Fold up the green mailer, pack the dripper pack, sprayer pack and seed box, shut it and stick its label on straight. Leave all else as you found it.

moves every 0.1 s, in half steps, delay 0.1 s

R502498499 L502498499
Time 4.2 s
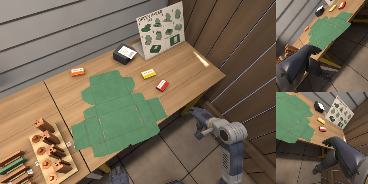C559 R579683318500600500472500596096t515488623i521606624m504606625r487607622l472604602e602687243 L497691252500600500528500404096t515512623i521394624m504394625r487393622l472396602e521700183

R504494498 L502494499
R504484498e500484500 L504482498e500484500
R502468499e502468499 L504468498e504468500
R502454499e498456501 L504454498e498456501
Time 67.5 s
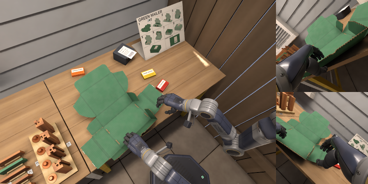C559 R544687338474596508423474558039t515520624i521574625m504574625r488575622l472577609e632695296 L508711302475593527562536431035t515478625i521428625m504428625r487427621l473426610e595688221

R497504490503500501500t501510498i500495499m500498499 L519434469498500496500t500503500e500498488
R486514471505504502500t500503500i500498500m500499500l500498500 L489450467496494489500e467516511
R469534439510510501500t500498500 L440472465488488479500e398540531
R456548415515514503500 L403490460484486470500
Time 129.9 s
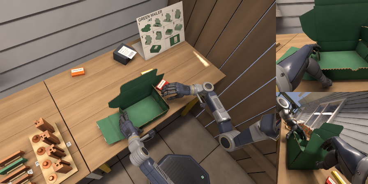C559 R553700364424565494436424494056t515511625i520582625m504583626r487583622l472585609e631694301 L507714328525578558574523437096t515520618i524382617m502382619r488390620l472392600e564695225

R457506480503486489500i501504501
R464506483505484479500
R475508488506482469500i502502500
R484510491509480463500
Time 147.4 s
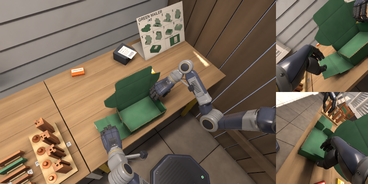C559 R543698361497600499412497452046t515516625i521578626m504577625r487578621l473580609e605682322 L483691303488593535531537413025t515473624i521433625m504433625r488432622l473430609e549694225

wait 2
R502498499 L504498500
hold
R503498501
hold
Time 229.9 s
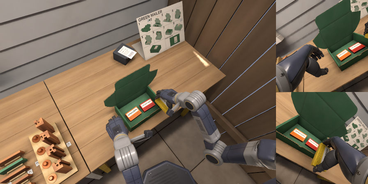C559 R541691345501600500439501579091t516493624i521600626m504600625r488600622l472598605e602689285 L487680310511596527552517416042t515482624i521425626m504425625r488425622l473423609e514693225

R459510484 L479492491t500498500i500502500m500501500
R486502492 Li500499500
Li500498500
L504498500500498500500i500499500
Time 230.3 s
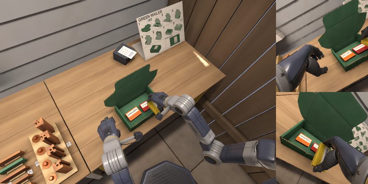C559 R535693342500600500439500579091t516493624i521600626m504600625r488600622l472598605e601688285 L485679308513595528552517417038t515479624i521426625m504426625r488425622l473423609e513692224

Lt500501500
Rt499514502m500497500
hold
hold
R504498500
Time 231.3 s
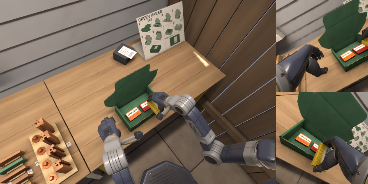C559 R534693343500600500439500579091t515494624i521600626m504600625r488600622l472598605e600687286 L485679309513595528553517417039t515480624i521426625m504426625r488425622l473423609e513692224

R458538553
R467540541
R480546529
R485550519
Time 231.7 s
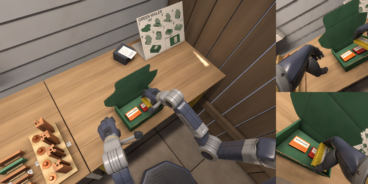C559 R526702354501600499439501579091t515494624i521600626m504600625r488600622l472598605e596685290 L484679309513595528553517417039t515480624i521426625m504426625r488425622l473423609e513692224

R492548511
R497540506
R499532503
R500526500
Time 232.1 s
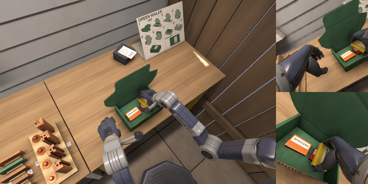C559 R524712357500600500439501579091t515494624i521600626m504600625r488600622l472598605e598686289 L485679309513595528553517417039t515480624i521426625m504426625r488425622l473423609e513692224

R502516499
hold
hold
Rt499510502i500494502m500498501
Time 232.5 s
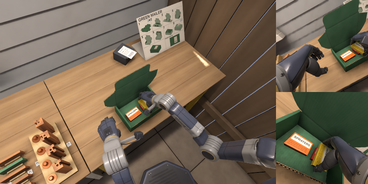C559 R524715357500600500439500579091t515494624i521600626m504600625r488600622l472598605e598686289 L484679309513595528553517417039t515480624i521426625m504426625r488425622l473423609e513692224

Rt500503501i500498501m500499500r500499500
Rt500499500i500501500m500501500r500501500l500501500
Rt500499500i500501500m500502500r500502500l500502499
Rt500499500i500503499m500504500r500504500l500502499
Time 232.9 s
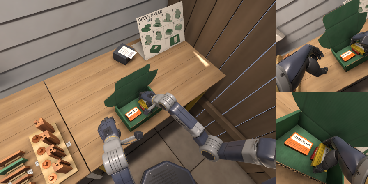C559 R524715357500600500439500579096t515490624i521602625m504601625r488601622l472599605e598686289 L484679309513595528553517417039t515480624i521426625m504426625r488425622l473423609e513692224

Rt500498500m500505500r500504500l500502499
Rt500497499i500502499m500505500r500504500l500504498
hold
Ri500501500m500501500r500502499l500503498
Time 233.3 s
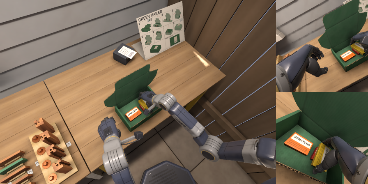C559 R524715357500600500439500579096t515488623i521604624m504606626r488606622l472602603e598686289 L484679309513595528553517417039t515480624i521426625m504426625r488425622l473423609e513692224

Ri500501500
hold
hold
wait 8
R502494499t500501500
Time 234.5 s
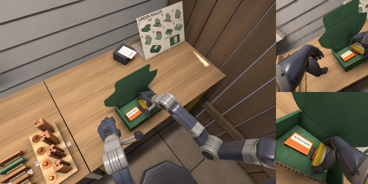C559 R524715357500600500439500579096t515487623i521605624m504606626r487607621l473601604e598686289 L484679309513595528553517417039t515480624i521426625m504426625r488425622l473423609e513692224

R504472498
R504446495
R513430486
R523424471
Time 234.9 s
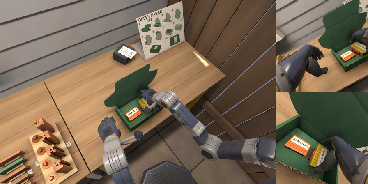C559 R525705356500600500439500579096t515488623i521605624m504606626r488607621l473601604e597685290 L484679309513595528553517417039t515480624i521426625m504426625r488425622l473423609e513692224

R539424454
R554430445501498502500t500510502i500496501m500496500r500495500l500496502
R576442477500494512500t500518502i500488501m500488500r500487500l500489505
R592456518500490521500t500516501i500486501r500488500l500489505
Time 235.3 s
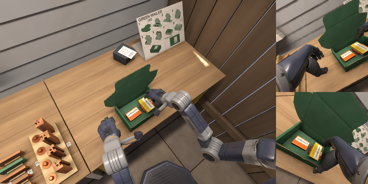C559 R536690347496600501438497578088t515497625i521599626m504601626r488601622l473596607e601688287 L484679308513595528553517417039t515480624i521426625m504426625r488425622l473423609e513692224

R595464537500488525500t500511500i500489500m500489500r500488500l500488502e537514496
R585470535501488522500t500509500i500490500m500489500r500488500l500495501
R550482521502492512500t500507500i500490500m500488500r500488500l499496500
R516494505500498504500t500503500i500501500m500501500r500496500l499502500
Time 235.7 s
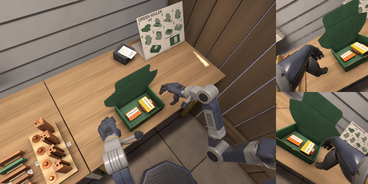C559 R552684354480598501433486573059t515511625i521584626m504586626r488584621l473585609e608690286 L485679309513595528553517417039t515480624i521426625m504426625r488425622l473423609e513692224

R502498499t500507500i500500499m500501500r500498500l500499500
Rt500501500i500497500m500496500r500498500l500498500
Rt500501500i500498500m500497500
Rt501507499i500494500m500495499
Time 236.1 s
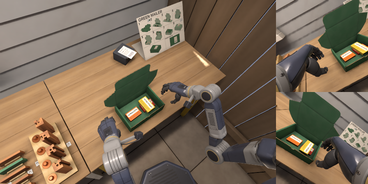C559 R552684354480598501433486573053t515514625i521582626m504584626r488581621l472583609e608690286 L484679309513595528553517417039t515480624i521426625m504426625r488425622l473423609e513692224

Rt500499500i500499500m500499500
Rt500504500i500496500m500497500 L504500500
Rt500495500i500501500
Ri500501500
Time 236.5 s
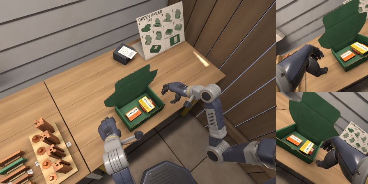C559 R552684354480598501433486573048t515517624i521579626m504581625r488581622l472583609e608690286 L485679309513595528553517417039t515480624i521426625m504426625r488425622l473423609e513692224

Rt500496500i500501500
hold
R512490521496502502500t500505500i500495500m500495500r500495500l500493500 L490488519498496496500t500498500i500501500m500501500r500504500l500504500
R527472563490508503500l500490500 L469470556497488490500t500493499i500503500m500502500e390458528
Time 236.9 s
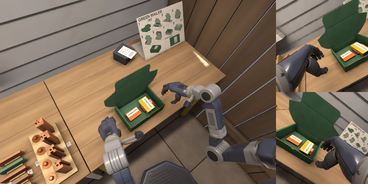C559 R553683356480598500434486574050t515514624i521579626m504580626r488580622l472581610e607690288 L484678310514595527554516417039t515480624i521426625m504426625r488426622l473424609e509691225

R537462594487512505500t500505500i500495500m500495500r500495500l500496500 L454454582496484484500t500498500i500501500m500501500
R540458601487512505500t500504500i500495500m500495500r500495500l500497500 L451448590495482482500t500493499i500504499m500502499
R523458592487510505500t500504500i500495500m500495500 L454448591495480482500t500499500i500501500m500501500
R492456577486512508500t499500500i500499500m500499500r500497500 L455448588496480484500t500494499i500504500m500503500
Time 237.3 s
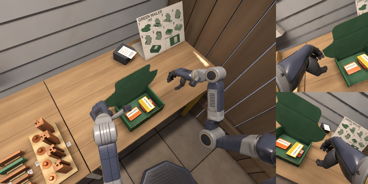C559 R559675376476597491441492580037t515520624i521572626m504573625r488573622l472574610e599679305 L474668330522594525566504425030t515474624i521430625m504429625r488429622l473427609e485676241

R458456564486512508500t500505499i500497499m500498499 L466456567498486488500t500503501i500499501m500500501
R429456557487512505500t500502500i500499500m500499500 L483476532501492493500t500504501
R422458549489512504500t500505500i500497500m500498500 L495492507m500499500
R429464541491510505500t501508498i500495499m500497499
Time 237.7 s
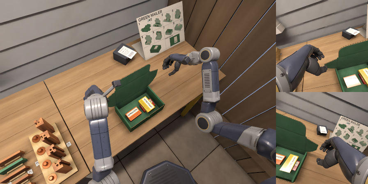C559 R546665390470594483448500585032t515524624i521570625m504571625r488572622l472574610e591665318 L469662340527593526571499430033t515477625i521429626m504429626r488429622l473427609e480668250

R452476529496508505500t500499500i500501500m499500500
R479488512499504503500m500501500
Ri500503501
hold
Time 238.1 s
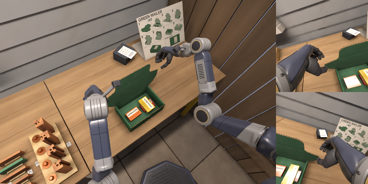C559 R539662394468593481451501587032t515523624i521571625m504571625r488572622l472574610e588659320 L469662339527593526571499430033t515477625i521429626m504429625r488429622l473427609e480668250

hold
R502500499500500500500
R501504497i500499500r500498500l500498500 L503504501t500498500i500502500r500502500l499502500
R494524494t500505499i500496499m500499500 L510524506t500494499i500504499m500502499
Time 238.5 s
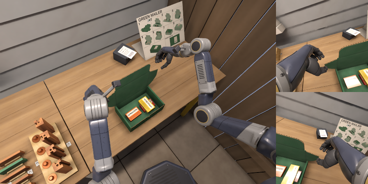C559 R539663394468593481451501587033t515523624i521571626m504571625r488571622l472573610e588659320 L469663340527593526571499430033t515477625i521429626m504429625r488429622l473427609e480668250

R486546487t500502500i500498500m500498500 L516546512t500498500i500502500m500502500e516520491
R482556485t500506499i500497499m500499500 L519556515e519524489
R483554486t500501500i500498500m500498500r500497500l500497500 L517554514t500497500i500503500m500503500r500505500l500504500
R490536490t500502500i500496500m500496500r500495500l500495500 L514536508t500495500i500506500m500505500l500505500
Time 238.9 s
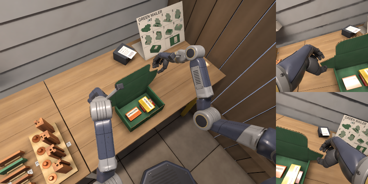C559 R535674391468593481451501587025t515528624i521567625m504569625r488569622l473571610e589665316 L472674343527593526571499430027t515474625i521432626m504431625r488432622l472429609e484673247

R497518495t500502501r500495500l500495500 L506516503i500506500m500505500r500506500l500505500
Ri500496500m500496500r500495500l500495500 Lt500496500i500505500m500505500r500506500l500505500
Rt500503500i500496500m500496500r500495500l500494500 Lt500496500i500506500m500505500r500506500l500505500
Rt500504500i500496500m500496500r500495500l500494500 Lt500496500i500506500m500505500r500506500l500505500
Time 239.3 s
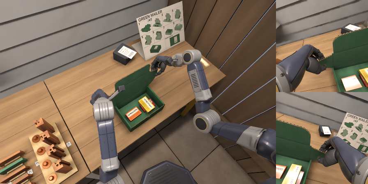C559 R534676391468593481451501587019t515530624i521562625m504564625r488562622l472564610e589666315 L473677343527593526571499430014t515468624i521440626m504438625r488440622l472436609e485674247

Rt500504500i500496500m500496500r500495500l500494500 Lt500496500i500506500m500505500r500506500l500505500
Rt500504500i500496500m500496500r500495500l500494500 Lt500496500i500506500m500505500r500506499l500505500
Rt500504500i500495500m500496500r500495500l500494500 L504498498t500495500i500506500m500505500r500500499l500505500
Rt500504500i500495500m500495500r500495500l500494500 Lt500495500m500505500l500506500
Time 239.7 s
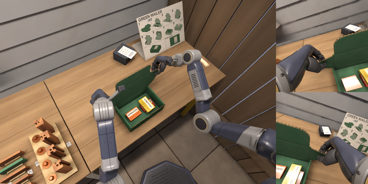C559 R534676391468593481451501587009t515534624i521557625m504559625r488556622l472557610e589666315 L473676343527593526571499430003t515463625i521447626m504444625r487445622l472443609e485674247

R504498498501502502500t500504500i500495500m500495500r500495500 Lt499500500m500505500
R505498493500510504500t500505500i500495500m500495500r500499500 L506498494503492501500t500495498i500505498m500501499l501506500
R508500486501518506500t499500500m500495500 L512500489506482499500t501489496i499508497m500501498r500501500
R511500483502524508500t500504498i500499499m500500499r500498499l500498500 L517500486509476500500t502482493i499510496m500502497
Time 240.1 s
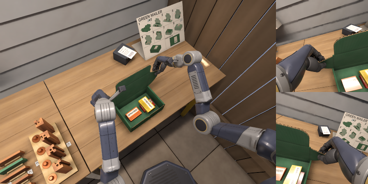C559 R535676390464592484457499590001t515536625i521552626m504554626r487555622l472553610e589669312 L474677342525592530576501435000t515462624i521449626m504446625r488443621l473449609e487676246

R514502479500528509500t501511496i500496498m500499499 L519500485509472500500m500504498
R513502477500528512500t502518494i499494497m500498498 L519500485511470499500m500505498r500503499l500501500
R513502477501530511500t502517494i499492497m500496498r501496498 L519500485511470499500t503484494
R511502478501530511500e501524456 L523502488511470499500
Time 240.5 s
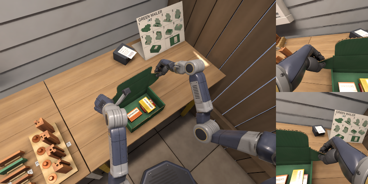C559 R537676386455589494478495597000t515539624i520551625m504554625r487555622l472551610e591676303 L476677339517589541588505453000t514461624i521449626m504445625r487442622l473451609e494682244

R508502477500530512500 L524502489512470498500
R505504477500530513500 L525502491512470498500
R503504476502530512500i500491496r501497499 L526504493512472498500
R503504476502528512500 L526504493513472500500e524514498
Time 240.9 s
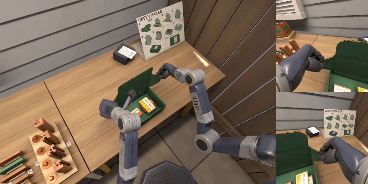C559 R539677382448585507501493600000t515539624i521552625m504554624r488554621l472551610e592681294 L479677337508585552597507475000t514461624i521449626m504446625r487443621l473451609e501686243

R503504476502528512500 L527504492513472500500e520510498
R499506473502528512500 L529504495513472500500e524510503
R496506472503528514500 L532506496513472500500t504485494i499512495e526510506
R495508471503528514500 L533506498514474501500
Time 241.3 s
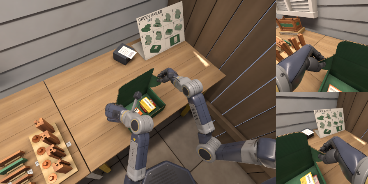C559 R539678378443579521524491597000t515540624i522553625m504553624r488553621l472551610e595685285 L484678336495579561600508498000t515460624i522447626m504446625r487445621l473451609e506689242

R493508470504526516500t502514495i498488495r500499500 L535508501514476501500
R490508469506522515500 L536508503515478503500
R488508470507518512500 L535506506514482504500
R485510472506514511500t501513495i500488495 L534508509513486502500t501486495m500501499
